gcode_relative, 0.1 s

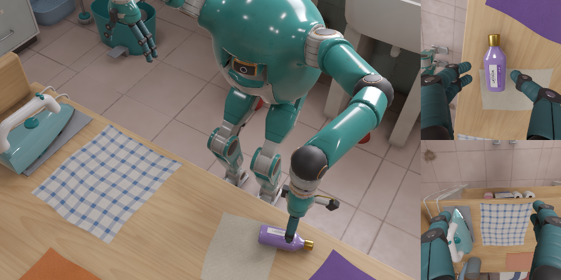R 470 -190 273, 0 0 -100, 0 100 0, 126, tips 0 -75 146, 12 74 147, -12 74 147. L 623 396 83, 0 0 -100, 98 18 0, 62, tips 0 40 146, 12 -39 147, -12 -38 146. Base. Camera 1220 532 1052, -56 -35 -75, -53 85 0

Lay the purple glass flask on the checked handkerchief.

T2 G91 G1 X3.8 Y-4.2 Z-5.3 A0.1 B-0.2 C1.3 S73.9
